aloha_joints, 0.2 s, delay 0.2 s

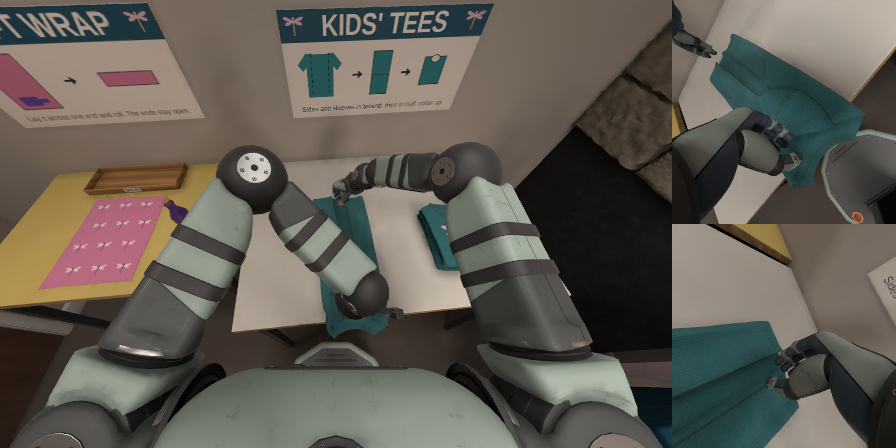R joints 107 -3 23 68 4 -10 -32, 623 -20 72, -5 -3 -100, 82 57 -6, 18, tips 13 24 104, 17 55 105, 3 55 105, -11 55 102. L joints 106 -15 69 124 72 11 48, 262 -46 75, -37 -1 -93, -93 -2 37, 18, tips 12 -24 105, 18 -54 105, 4 -55 105, -10 -55 102. Torso joints 755. Base. Head 0 56. Camera 126 -1 676, 56 0 -83, 0 -100 0
[1.859, -0.258, 1.202, 2.161, 1.255, 0.185, 0.839, 0.22, 0.012, -0.024, 0.105, 0.018, -0.054, 0.105, 0.004, -0.055, 0.105, -0.010, -0.055, 0.102, 1.867, -0.059, 0.400, 1.179, 0.076, -0.178, -0.565, 0.23, 0.013, 0.024, 0.104, 0.017, 0.055, 0.105, 0.003, 0.055, 0.105, -0.011, 0.055, 0.102, 0.755, 0.000, 0.000, 0.000, 0.000, 0.979]

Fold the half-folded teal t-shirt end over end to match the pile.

[1.951, -0.123, 1.140, 2.240, 1.176, 0.220, 0.710, 0.26, 0.012, -0.022, 0.104, 0.018, -0.057, 0.105, 0.003, -0.057, 0.105, -0.010, -0.057, 0.102, 1.841, -0.046, 0.390, 1.115, 0.096, -0.214, -0.541, 0.26, 0.013, 0.023, 0.104, 0.017, 0.056, 0.105, 0.003, 0.057, 0.105, -0.011, 0.057, 0.102, 0.756, 0.000, 0.000, 0.000, 0.001, 0.978]
